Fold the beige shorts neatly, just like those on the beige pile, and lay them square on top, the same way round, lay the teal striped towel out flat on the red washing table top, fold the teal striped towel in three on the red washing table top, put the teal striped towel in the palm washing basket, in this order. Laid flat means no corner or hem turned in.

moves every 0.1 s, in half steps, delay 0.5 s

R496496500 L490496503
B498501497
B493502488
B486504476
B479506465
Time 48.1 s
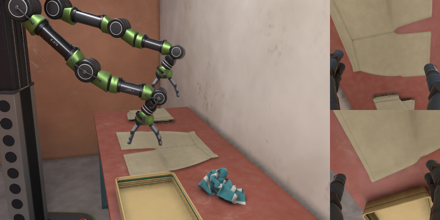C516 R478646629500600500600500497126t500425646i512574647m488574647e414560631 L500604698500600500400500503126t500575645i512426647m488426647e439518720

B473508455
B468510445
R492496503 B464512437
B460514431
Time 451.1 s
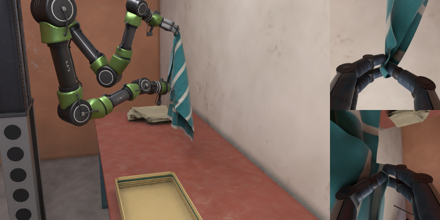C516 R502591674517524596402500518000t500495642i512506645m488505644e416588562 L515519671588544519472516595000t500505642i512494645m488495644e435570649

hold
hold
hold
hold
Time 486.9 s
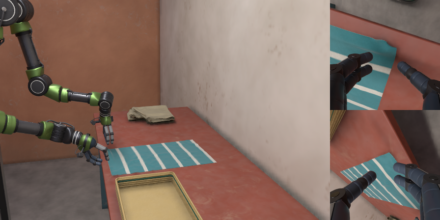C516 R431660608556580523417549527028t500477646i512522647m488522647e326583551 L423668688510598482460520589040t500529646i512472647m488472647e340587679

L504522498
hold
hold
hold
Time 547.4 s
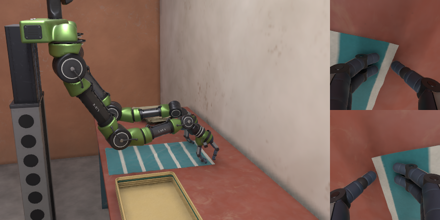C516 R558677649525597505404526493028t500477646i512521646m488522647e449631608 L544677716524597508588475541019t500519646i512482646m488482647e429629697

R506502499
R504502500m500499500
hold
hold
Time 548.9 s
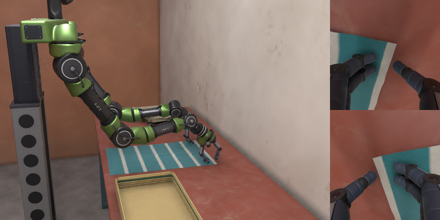C516 R561676649525597505404525493027t500478645i512522647m488521646e451629608 L544676716524597508588475541026t500522646i512477647m488479647e429629698

R498462496498500516500 L494462505492502515500
R495464494500500514500 L494464505494500515500
R495468494499500512500 L493468505495500513500
R497474494499498510500 L494472503497500508500
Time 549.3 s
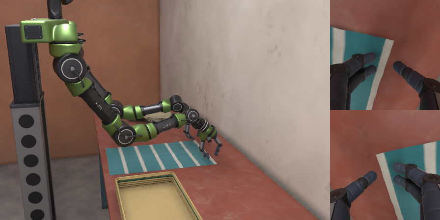C516 R561668649518598505402519493026t500478645i512522647m488521646e455627609 L544668716518598505589481542026t500522646i512478647m488479647e432627698

R498484496
L498492500498500502500
hold
hold
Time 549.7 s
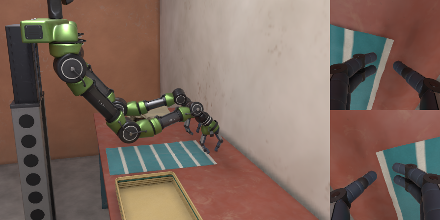C516 R560662649509599504401510493026t500478645i512521646m488521646e459624610 L543662717510600501590491542026t500522646i512478647m488479647e437623700

hold
hold
hold
hold
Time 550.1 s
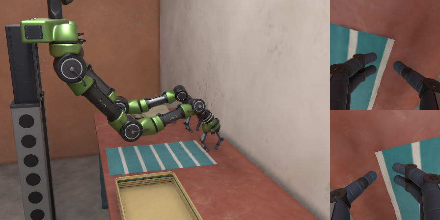C516 R560661648506600504401507492026t500478645i512521646m488521646e461623611 L543660717508600500590493542026t500522646i512478647m488479647e438622700

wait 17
R496504500500500502500 L496504498
R496512500 L496512498500500502500
R496518502 L494520497500500504500
R496524502498500504500 L496524496500500504500
R494528503 L496528496498500504500
R496530502498500504500 L496530496498500504500
R494534501498500504500 L494532497498500504500
R496534500498500504500 L494534497498500504500
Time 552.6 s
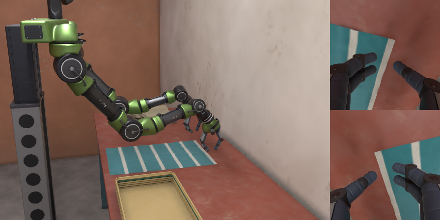C516 R560662648506600504401506492026t500478645i512521646m488521646e461623611 L542662717507600499591494542026t500522646i512478647m488479647e438622700

R496534500498500504500 L496534496500500504500
R498534500498500504500 L498532498500500504500
R498532500 L498530498
R498528498 L498528500
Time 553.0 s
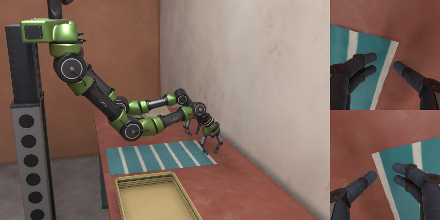C516 R559667649503600503400503492026t500478645i512521646m488521646e461622611 L542667716504600499591497542026t500522646i512478647m488479647e438622700

R498522498 L496524500
R498518498 L496518500
L498512500
hold
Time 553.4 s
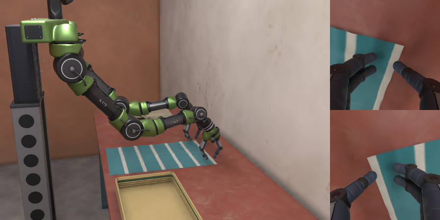C516 R559674649500600502400500492026t500478645i512521646m488521646e462621612 L541674716501600499591500542026t500522646i512478647m488479647e439622700

Li500500499
L498504500
Ri500501501
hold
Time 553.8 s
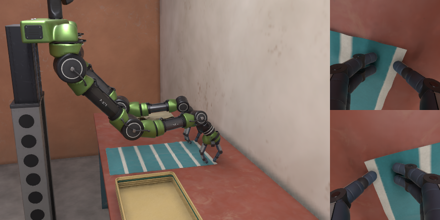C516 R559678649500600501400500492026t500478645i512521646m488521646e462621612 L541678716501600499591500542026t500522646i512479647m488479647e439621700

Li500501500
Lt500499500i500502501m500502500
R496504498t500506498i500496499m500495499 L496502498t500495498i500503499m500505498
R494504499t500512496i500491497m500490497 L494502497t500488496i500508498m500510497
R492504499t500519492i500485495m500485495 L492502497t500481492i500514495m500515495
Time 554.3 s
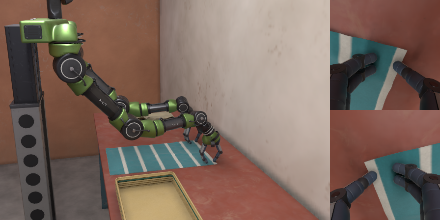C516 R559678649500600502400500492026t500478645i512521646m488521646e462621612 L541678716501600499591500542026t500522645i512479646m488479647e439621700

R492502499t500519491i500484494m500484494 L492500497t500480491i500515494m500515494
R492498499t500514494i500487496m500488496 L494498497t500485493i500513495m500513495
R492496499t500508497i500491497m500492497 L494496497t500494499i500507499m500507499
R492498499t500507499i500491498m500494499 L494496497t500514508i500490505m500491505
R492498499t500507498i500491497m500494498 L492498497t500507505i500495503m500496503
R492498499t500508497i500490496m500493498 Lt500509506i500495504m500495504
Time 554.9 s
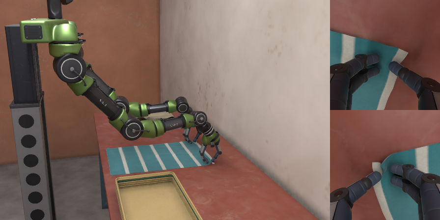C516 R559678649500600501400500492008t500488642i512514644m488513644e462622612 L541678716501600499591500542008t500512642i512485644m488487644e438622700

R492500499t500509496i500488495m500492497 L494498497t500499500i500501500m500501500
R492500499 L494498497t500491496i500508498m500508497
Rm500492497 L492500497t500481490i500515494m500516493
R494500499t500509496i500488495m500491497 Li500514494
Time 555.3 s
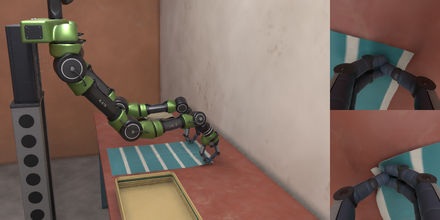C516 R558678649500600501400500492000t500498639i512508644m488505642e460623611 L540678715501600499591500542000t500506641i512491644m488492644e437623700

Ri500487495
Rt500510495m500491496 Lt500506506i500498504m500498504
Rt500511495i500487494
Ri500487494m500491496 Lt500504505i500499503m500500503
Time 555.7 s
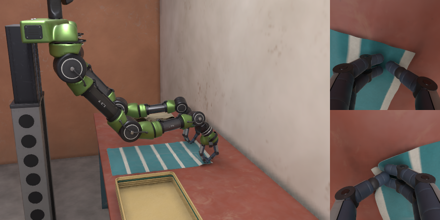C516 R556678649500600501400500492000t500498639i512507644m488504643e460623611 L539678715501600499591500542000t500506642i512492644m488494644e436624699

Lt500499502i500503501m500504501
Lt500496500i500504500m500505500
Rt500512494i500486493m500490495 Lt500495500i500505500
Lt500491496i500507497m500508496
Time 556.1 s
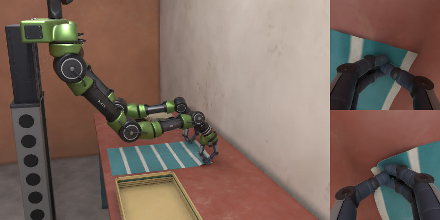C516 R556678649500600501400500492000t500498640i512507645m488503643e459624611 L539678715501600499591500542000t500502641i512496644m488496644e436624699

Lt500482490i500513493m500515492
Lt500476484i500519489m500521488
Lt500477486m500520489
Lt500479487m500519490
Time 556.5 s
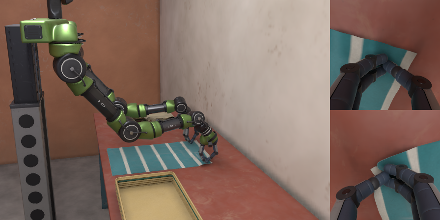C516 R556678649500600501400500492000t500498640i512507645m488503644e459624611 L539678715501600499591500542000t500505646i512497647m488497648e436624699

Li500517491
hold
hold
hold
hold
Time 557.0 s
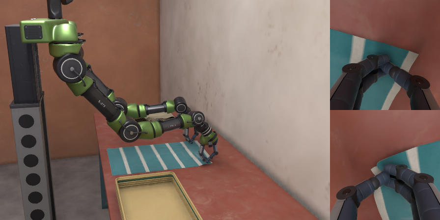C516 R556678649500600501400500492000t500499640i512507645m488503644e459624611 L539678715501600499591500542000t500501644i512499646m488500646e436624699

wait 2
R498496500 L498494500
R496490498 L496488500
R496482498500500498500 L496480498500500498500
R494476499500500496500m500489495 L494476499502500498500
R494472499 L494472499502500496500
R494472499502500496500t500511494 L494472499
R496474498i500488495 L496476498502500498500t500504502i500497501m500496501
R496480498 L496482498502500498500t500505502i500496501
L498488498m500496500
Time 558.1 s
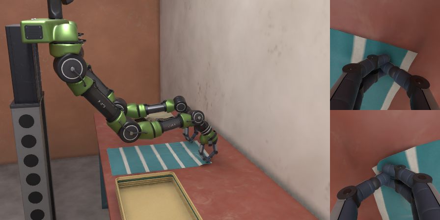C516 R556676649501600501400501492000t500500640i512504644m488503644e459624611 L538675715501600499591499542000t500501644i512499646m488500646e435625699

Rt500512494i500488494 Lt500503500
Lt500501500
R498498500500500498500 Lt500500499i500501500m500500499
Rt500512493m500488494 Lt500499499i500502499m500501499
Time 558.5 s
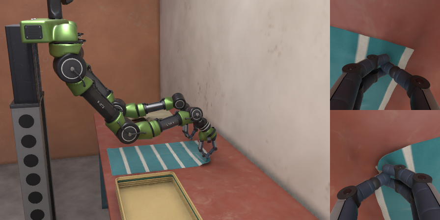C516 R555671649503600502400503492000t500499640i512503644m488503644e457625610 L538671715503600500591497542000t500504645i512497647m488497647e434625699

Lt500498499
Ri500487494 Li500502499
hold
L498500500t500502500i500499500m500498500
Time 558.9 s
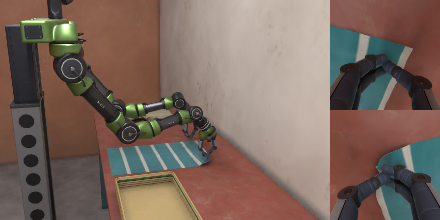C516 R555671649503600502400503492000t500500641i512503644m488503644e457625610 L538671714504600500591497542000t500505645i512495647m488496646e434625699

L500502500t500505500i500496500m500496500
L502502500498500502500t500515501i500486501m500486501
L502502502t500507501i500494501m500494501
L502502502t500511501i500488501m500489501
L502504500t500504500i500496500m500496500
L504502500500500502500t500511500i500488499m500488499
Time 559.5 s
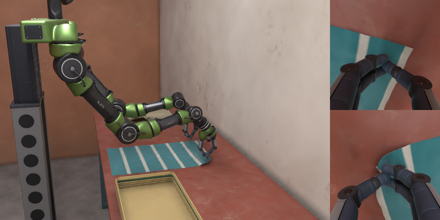C516 R555671649503600502400503492000t500500641i512503645m488503644e457625610 L538671714504600500591497542000t500504644i512496646m488496646e434625699

Lt500503500i500497499m500497499
L502500500t500509500i500490500m500490500
L502504500498500502500t500509500i500490500m500491500
L502504502i500491500
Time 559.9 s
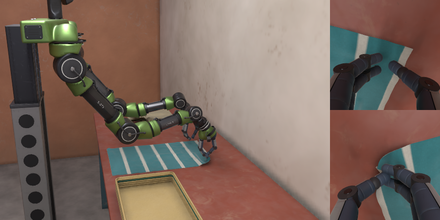C516 R555671649503600502400503492000t500500641i512503645m488503644e457625610 L538672715502600499591498542013t500516645i512486647m488485647e435624699

L502502502
L500504500
L500508500
L500512500
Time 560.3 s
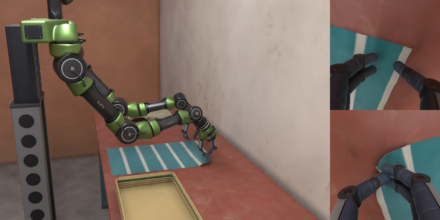C516 R555671649503600502400503492000t500500641i512503645m488503644e457625610 L539672715501600499591499542026t500523645i512479646m488479646e436624699

L500514500
L500516500
L500516500
L500514500
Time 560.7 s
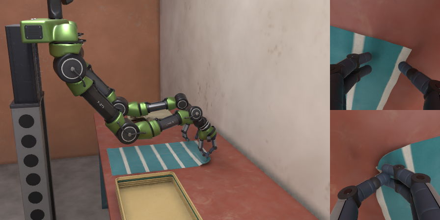C516 R555671649503600502400503492000t500500641i512503645m488503644e457625610 L540673715501600498591500542043t500531645i512470646m488471646e437623700

L498512500
hold
L498504498
hold
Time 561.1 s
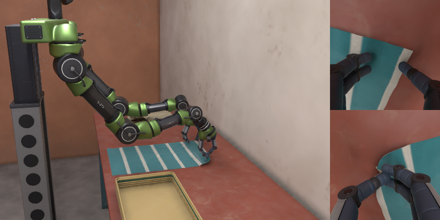C516 R555671649503600502400503492000t500500641i512503645m488503644e457625610 L540676715501600498591500542043t500531645i512470646m488471646e437623700

hold
L496502498
L494502497t500493499i500505500m500505500
L492502497t500485496i500511498m500511498
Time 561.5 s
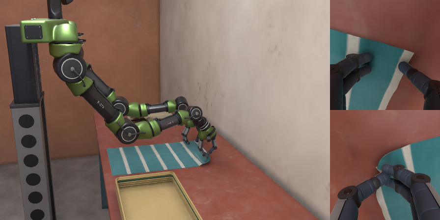C516 R555671649503600502400504492000t500500641i512503645m488503644e457625610 L540678715501600498591500542043t500531645i512470646m488471646e438622700

L492502497t500477492i500518495m500518495
L492502497t500479492i500518495m500518495
L492500497t500485495i500515496m500514496
L492498497t500512507i500493504m500492504
L492498497t500514508i500490505m500491505
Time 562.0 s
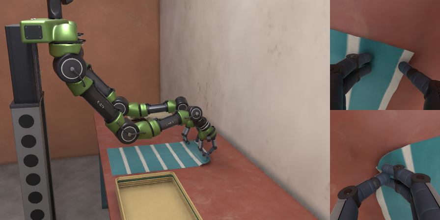C516 R555671649503600502400503492000t500500641i512503645m488503644e457625610 L540678715501600499591500542039t500528645i512471646m488472646e437623700

L494498497t500514507i500490505m500490505
L494498497t500504502i500496502
L492500497t500498500i500501500m500501500
L492502497t500492497i500505498m500506498
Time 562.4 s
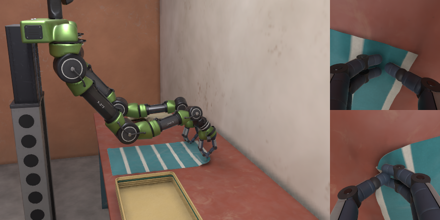C516 R555671649503600502400503492000t500500641i512503645m488503644e457625610 L539678715501600498591500542000t500507637i512489642m488490642e436623699

L492502497t500485494i500511497m500512496
L492500497t500481491i500515495m500515494
Lt500484493i500513496m500513495
L494498499t500492497m500508497
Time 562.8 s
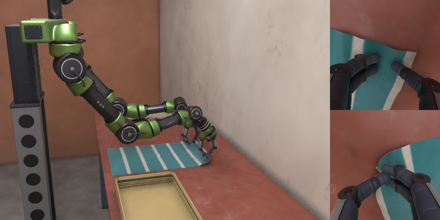C516 R555671649503600502400503492000t500500641i512503645m488503644e457625610 L538678714501600498591500542020t500519645i512482646m488481646e435624699

L492498497t500511508i500494505m500494505
L492498497t500509505i500496503m500495503
L492498497t500509506i500496504m500495504
Lt500499500i500501500m500501500
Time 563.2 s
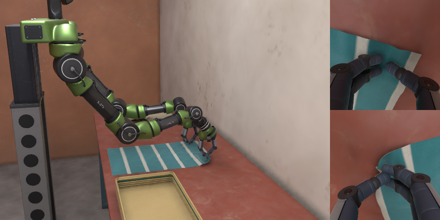C516 R555671649503600502400503492000t500500641i512503645m488503644e457625610 L537678714501600498591500542000t500503639i512493643m488493642e434625699

Lt500490496i500506498m500507498
Lt500500501i500499500m500500501
L498498498t500496498i500504499m500504499
Lt500490495i500509496m500509496
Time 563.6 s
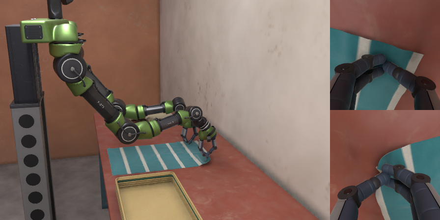C516 R555671649503600502400503492000t500500641i512503645m488503644e457625610 L536678713501600498591500542000t500508643i512492645m488491645e434626699

Lt500499502i500501502m500502501
L498498500t500502503
Lt500502503i500500502m500500502
Lt500498501i500503501m500503501
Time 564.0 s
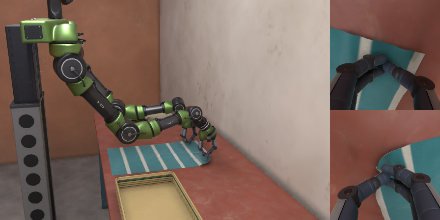C516 R555671649503600502400503492000t500500641i512503645m488503644e457625610 L536678713500600498591500542000t500505642i512494644m488493645e433626699

Lt500496501m500504501
Li500504500m500505500
Lt500492496i500507497m500507497
Lt500482490i500515493m500515492
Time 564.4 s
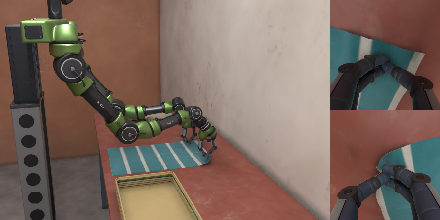C516 R555671649503600502400503492000t500500641i512503645m488503644e457625610 L536678713501600498591500542000t500505645i512496646m488495646e433626699

Lt500476485i500520490m500520489
Li500519490
hold
hold
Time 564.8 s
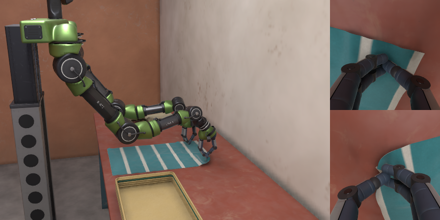C516 R555671649503600502400504492000t500500641i512503645m488503644e457625610 L536678713501600498591500542000t500504646i512497647m488496648e433626699

hold
hold
hold
hold
